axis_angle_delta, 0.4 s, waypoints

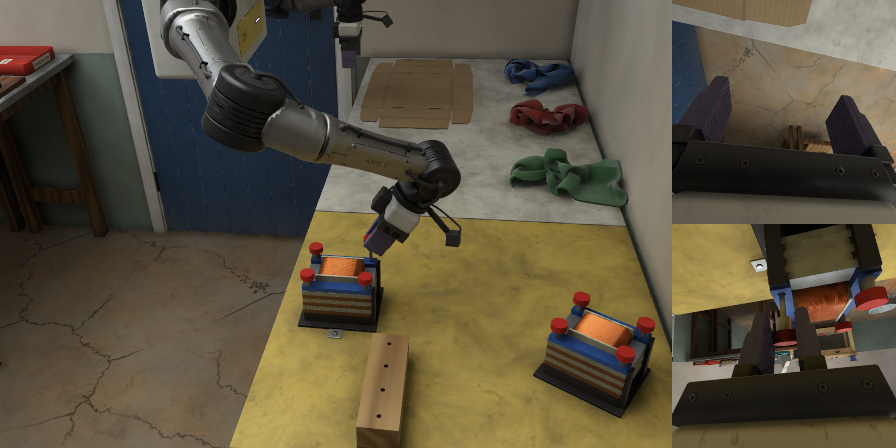R 400 -453 126, -54 2 -84, -4 -100 0, 23. L 263 365 179, 0 0 -100, 0 -100 0, 94. Base. Camera 488 -1437 793, -13 83 -54, 99 13 -4

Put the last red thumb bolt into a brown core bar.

right position: 0.0 0.0 -1.0; gripper: 0.0
left position: 0.0 0.0 0.0
base: 0.0 0.0 0.0
